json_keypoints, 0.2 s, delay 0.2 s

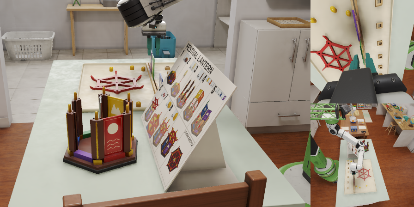R 533 -430 130, 0 0 -100, -100 3 0, 22. Base. Camera 767 1096 557, -15 -91 -39, -99 15 2
{"arm": {"points": [532.8, -430.6, 250.0, 553.9, -431.0, 130.0, 512.0, -429.8, 129.9]}, "base": [0.0, 0.0, 0.000]}

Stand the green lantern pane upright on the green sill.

{"arm": {"points": [534.3, -429.8, 223.1, 554.7, -430.8, 103.0, 512.8, -429.5, 103.2]}, "base": [0.0, 0.1, 0.000]}
